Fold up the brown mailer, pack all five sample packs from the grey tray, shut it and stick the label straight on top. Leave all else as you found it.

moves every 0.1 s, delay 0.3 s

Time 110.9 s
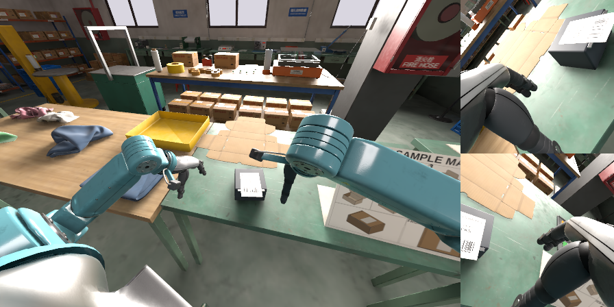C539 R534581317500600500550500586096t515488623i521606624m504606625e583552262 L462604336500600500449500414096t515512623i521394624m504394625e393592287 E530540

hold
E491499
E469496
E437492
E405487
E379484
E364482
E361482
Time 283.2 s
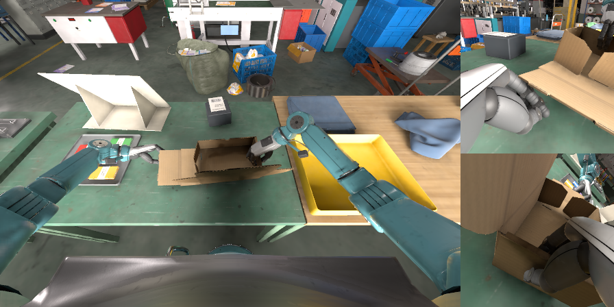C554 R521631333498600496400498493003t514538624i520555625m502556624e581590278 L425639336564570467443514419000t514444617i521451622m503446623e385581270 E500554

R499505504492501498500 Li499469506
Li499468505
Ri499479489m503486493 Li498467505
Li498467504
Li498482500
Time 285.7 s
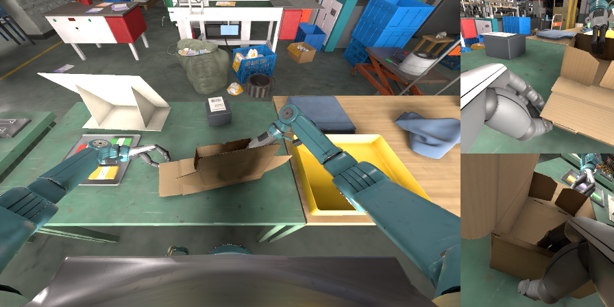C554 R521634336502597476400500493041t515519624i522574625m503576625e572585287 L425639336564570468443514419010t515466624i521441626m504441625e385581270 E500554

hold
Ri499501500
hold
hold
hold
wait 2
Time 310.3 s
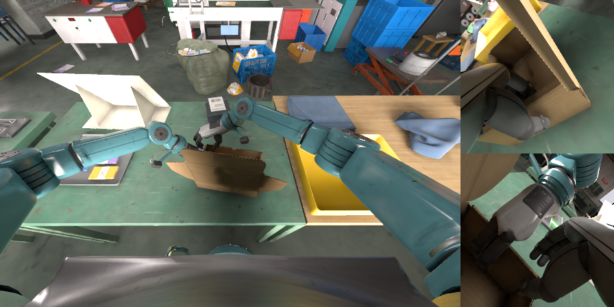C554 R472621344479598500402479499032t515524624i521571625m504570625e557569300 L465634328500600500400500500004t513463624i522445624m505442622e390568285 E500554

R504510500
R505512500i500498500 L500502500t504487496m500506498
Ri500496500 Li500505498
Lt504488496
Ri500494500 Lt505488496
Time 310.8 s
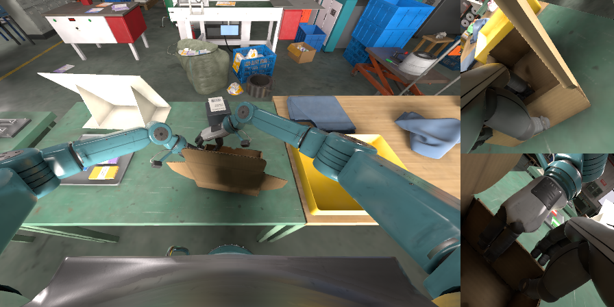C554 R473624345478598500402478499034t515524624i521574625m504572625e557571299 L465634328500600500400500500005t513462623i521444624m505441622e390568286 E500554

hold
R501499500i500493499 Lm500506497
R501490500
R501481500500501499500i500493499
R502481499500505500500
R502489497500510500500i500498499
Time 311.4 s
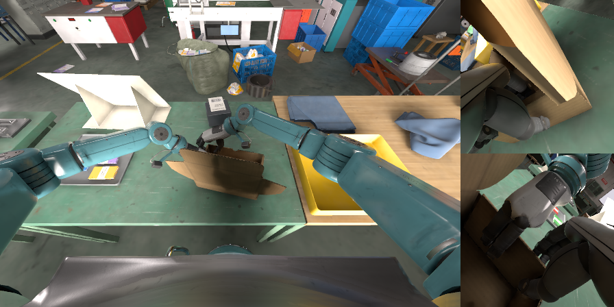C554 R473626344479598500402479499033t515524624i521572626m504571625e557572299 L465634328500600500400500500005t513462623i521444624m504440623e390568285 E500554

R501496495500513500500i500503500e519494501
R501497495500515500500
R501498495500516500500
R501499495500514501500i500502500 Lt506488497i499504499
R501499497500509501500
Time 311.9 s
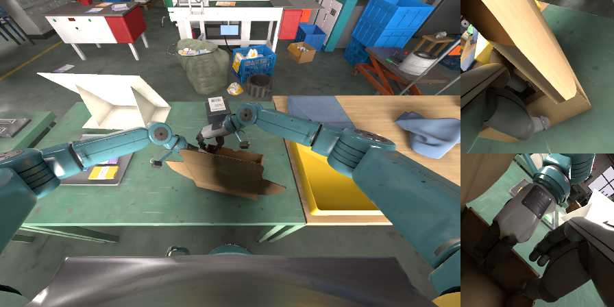C554 R474619343480598503403480515031t515524624i521568625m504571625e564569300 L465634328500600500400500500005t513462623i521444624m504440623e390568285 E500554

hold
R500500500
hold
R500501500
R501504500
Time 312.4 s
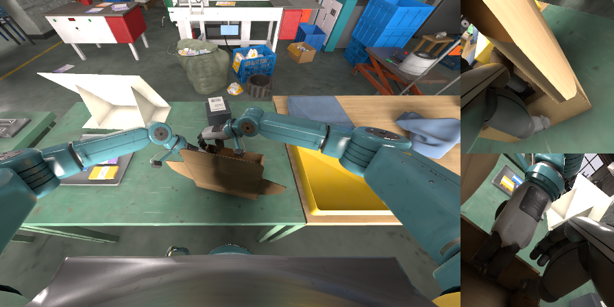C554 R475619342480598507407479531032t515524624i521571625m504571625e570567299 L465634328500600500400500500005t513462624i521444625m504440623e390568285 E500554

R503507499 Lt507488495
R503509499
R503510499 L500502500
R502511500
R503512500
R504515499i500499501
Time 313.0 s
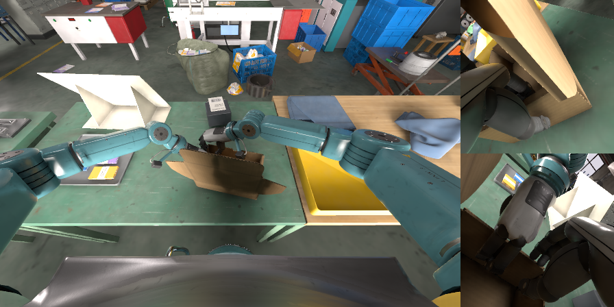C554 R476622341480598507407479531032t515524624i521571625m504571625e570568299 L465634328500600500400500500005t514462623i521444625m504440623e390568285 E500554

R505517499
R504517499
R504517499
hold
Ri500496500
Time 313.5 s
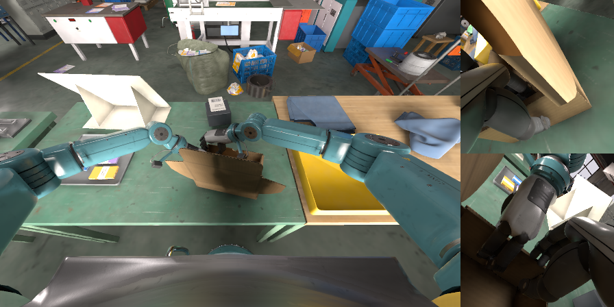C554 R476622342477597508408476530033t515524624i521572625m504570625e571570298 L465635328500600500400500500006t514462623i521444625m504440623e390568286 E500554

Lt505491497i500503499m500505498
Ri500495500 Lt502497499i500501499m500502499
R503517499 Lt500501500i500499500m500499500
Ri500494500 Lt500501500i500498500
Lt501502500i500498500m500498500
Lt501502500i500497500m500497500
Ri499494500 Lt501506500i500494500m500494500
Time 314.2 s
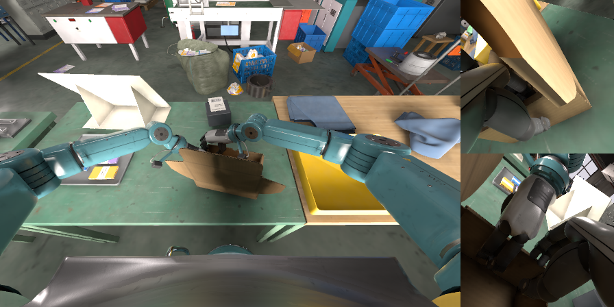C554 R476622342476597508408475531033t515524624i521572625m504570625e571570298 L465635328500600500400500500008t513464624i521443624m504439623e390568286 E500554

Ri499493500 Lt501506501i500494501m500494502
Lt501505501i500495501m500496502
Li500497501m500500502
Ri500493500 Lt501502500m500502501
hold
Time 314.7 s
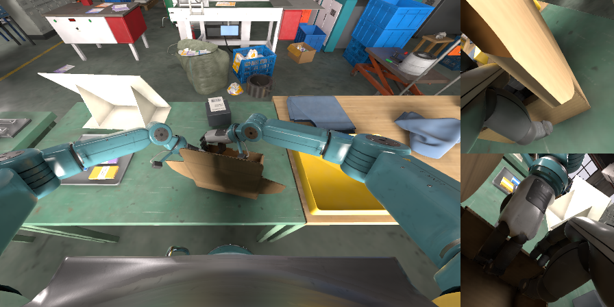C554 R476622342476597508408475531032t515524624i521571626m504570625e571570298 L465635328500600500400500500021t514470624i521436625m504433624e390568286 E500554

hold
hold
Ri500493499
L499501503
hold
Ri500493498
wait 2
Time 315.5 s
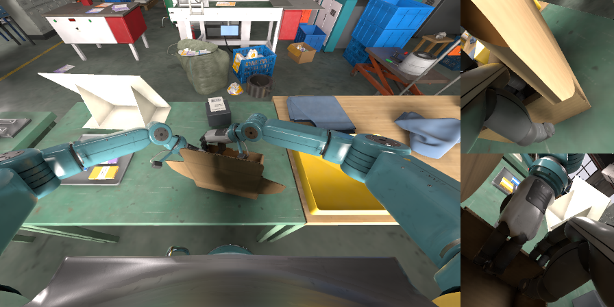C554 R476622342476597508408475531032t515524624i521570626m504570625e571570298 L465635328500600500400500500024t515473624i521434626m504434625e390568286 E500554

Ri499494499
R504517499
R503512499
R502507500
R500502500
R500497500
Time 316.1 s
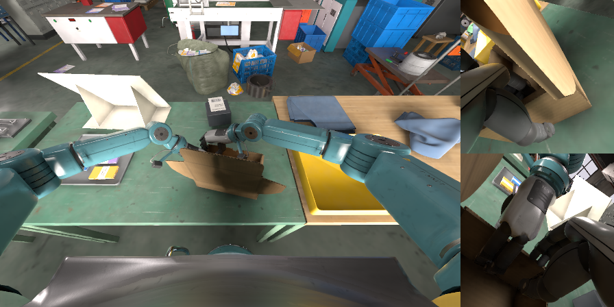C554 R476622342476597508408475531032t515524624i521570625m504570625e571570298 L465635328500600500400500500024t515473624i521434626m504434625e390568286 E500554

R500492500
R499488501i500499500
R499491501i501504501
R500497500i501505501
hold
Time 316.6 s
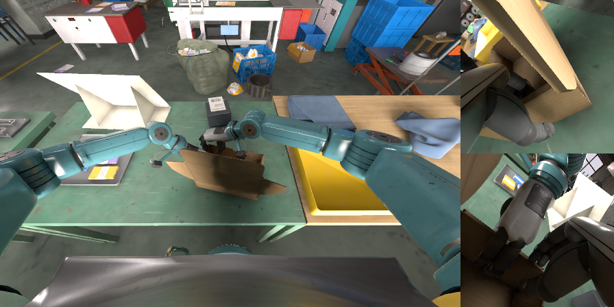C554 R476620341480598507407479531029t515524624i520565624m504570625e571569298 L465635328500600500400500500024t515473624i521434626m504434625e390568285 E500554

Ri500502500
hold
R499505500
R498509500e496501500
R499512500e497502500
R501512500
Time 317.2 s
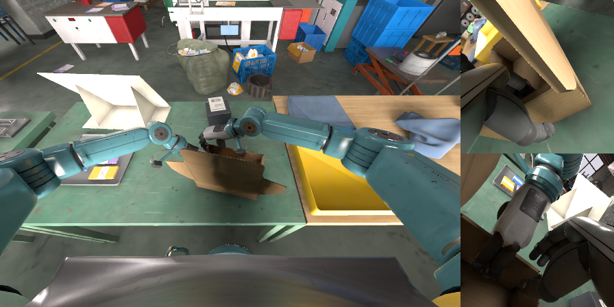C554 R476618341480598507407479531031t515524624i521570625m504570625e571567299 L465635328500600500400500500024t515473624i521434626m504434625e390568285 E500554

R502512500
R504514499
R505518499
R505520499m500501502
R505520499m500501503
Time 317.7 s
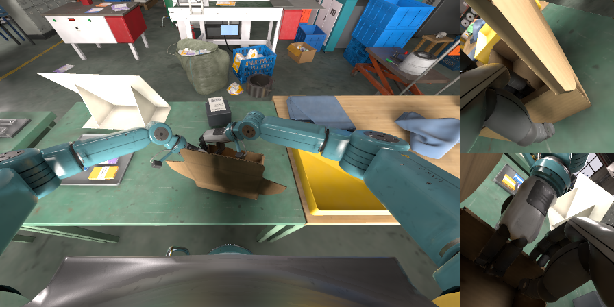C554 R475622342479598508407478530031t515524624i521570625m504570624e570569299 L465635328500600500400500500024t515473624i521434626m504434625e390568286 E500554

Rm500501504
R500501502500500500500t500498501i500501501m500503505
Rt500498500
Ri500501500m500503503
Rm500503502
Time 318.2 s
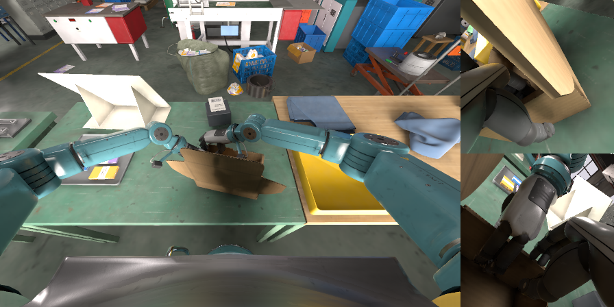C554 R475623342477597509408475530032t515524624i521571625m504570623e571570298 L465635328500600500400500500024t515473624i521434626m504434625e390568286 E500554

hold
hold
Rm499502501
Rm499502500
L499490500t500505500i500494500m500494500
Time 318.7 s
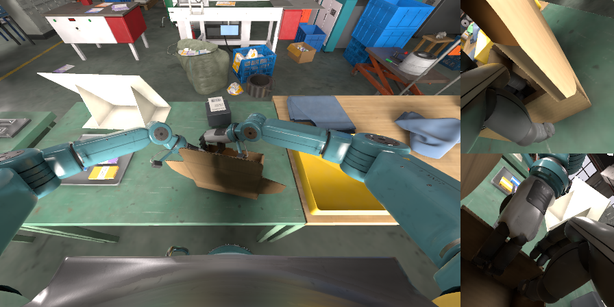C554 R475622342476597510408474530035t515522624i521572625m504572627e571570298 L465635328500600500400500500024t515473624i521434626m504434625e390568286 E500554

L499470501t500511500i500489500m500489500
Rm500502500 L494457501t500516500i500484500m500484500
L485457500498502499500t500518500i500483500m500483500
L474470502494504497500t500518500i500482500m500482500
L464486505490508494500t500518500i500482500m500482500
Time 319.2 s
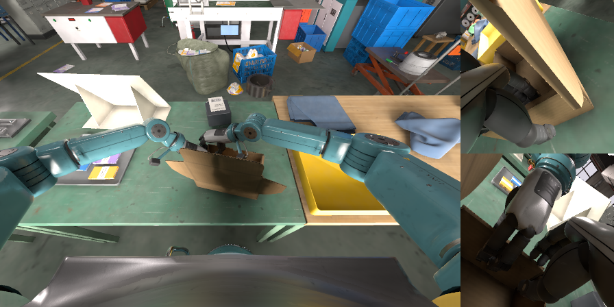C554 R475622342476597509408474530035t515522624i521572625m504572626e571570298 L465629328500600500400500500033t515477624i521429626m504429625e388566286 E500554

L465496507488506493500t500518499i500483499m500482500
L475500507488500494500t500513498i500488498m500487499
L485503507489493496500e502500502
L492505507489488498500
L495505508489486500500m500499500
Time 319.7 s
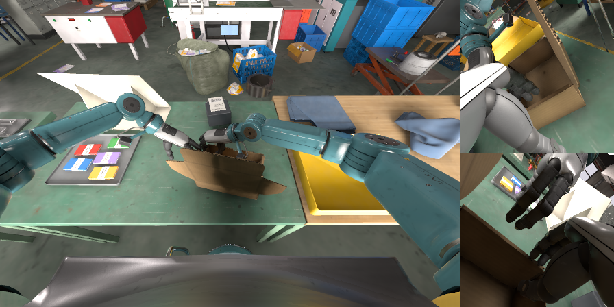C554 R475622342476597509408475530035t515522624i521572625m504572625e571570298 L451615329507599488401508507090t515505625i521400626m504401626e383561283 E500554

L496505507489485500500
L496504507489485500500
L495504507489485499500
L496504508489485499500
L496505507489485499500
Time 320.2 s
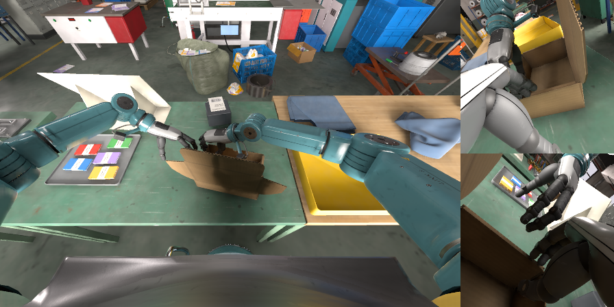C554 R475622342476597509408475530035t515522624i521572625m504572625e571570298 L446617332516594470402512485096t515512623i521394624m504393625e384562284 E500554

L498506507489486498500
Rm500501501 L501507508490486496500
L505507508491485495500
L505508508490485495500
L505507508490486494500
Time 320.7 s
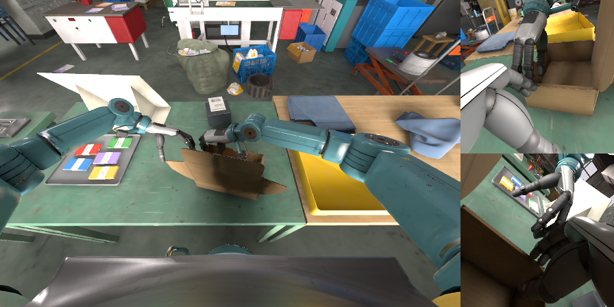C554 R475622342476597509408475530035t515522624i521572625m504572625e571570298 L445619336528586457410507456096t515512623i521394624m504393625e385564284 E500554

L505507508491486494500
L505508507491485495500e501505497
L505508507490485494500e501505497
L506509509490486493500
L511512512490488492500
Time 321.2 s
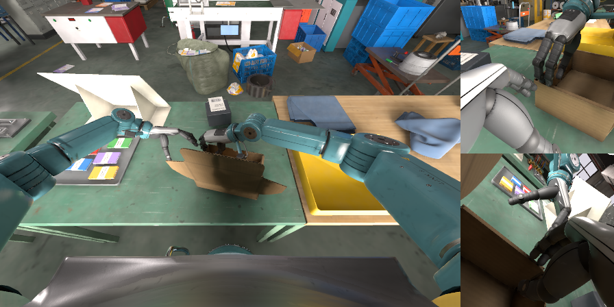C554 R475622342476597509408474530035t515522624i521572625m504572625e571570298 L448622340549573452426506433096t515512623i521394624m504393625e388569283 E500554

R501505499 L518511511492491492500
R502507499 L525509505495495494500
R503510499 L526507498497498496500
R503513499 L523504492
R504514499m500500501 L515502491
